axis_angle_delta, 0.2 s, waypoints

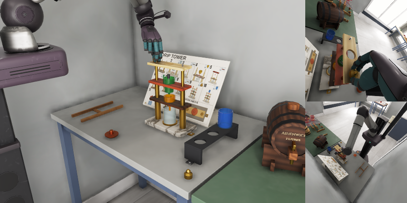R 546 -28 297, 0 -1 -100, -39 -92 1, 18, tips 13 30 124, 24 63 125, 7 63 125, -10 43 56, -22 42 51. Base. Camera -166 -886 526, 58 73 -36, 77 -64 -4

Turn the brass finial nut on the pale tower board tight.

position: 0.0 -0.1 0.0; rotation: -0.01 0.01 -1.00 4.5; gripper: 0.3; thumb: 0.6 2.6 -1.0; index: -0.2 -1.2 -0.4; middle: -0.1 -1.1 -0.5; ring: 0.0 0.0 0.0; little: 0.1 -0.1 0.1
base: 0.0 0.0 0.0
